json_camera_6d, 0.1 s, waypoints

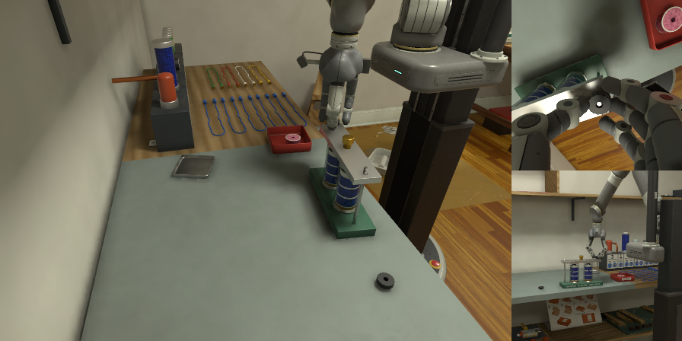R 199 -134 830, 1 83 56, 30 -53 79, 25, tips 0 -22 175, 30 15 176, 0 27 179, -30 15 176. Base. Camera 548, -1 -83 -56
{"arm": {"position": [0.199, -0.134, 0.830], "rotation": [-0.952, -0.160, 0.259, 0.304, -0.534, 0.789], "gripper": 0.025, "thumb": [0.000, -0.022, 0.175], "index": [0.030, 0.015, 0.176], "middle": [0.000, 0.027, 0.179], "ring": [-0.030, 0.015, 0.176]}, "base": [0.000, 0.000, 0.000]}

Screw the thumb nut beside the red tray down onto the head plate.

{"arm": {"position": [0.198, -0.134, 0.832], "rotation": [-0.550, -0.462, 0.696, 0.835, -0.318, 0.450], "gripper": 0.010, "thumb": [0.000, -0.011, 0.171], "index": [0.030, 0.014, 0.176], "middle": [0.000, 0.013, 0.175], "ring": [-0.030, 0.015, 0.176]}, "base": [0.000, 0.000, 0.000]}
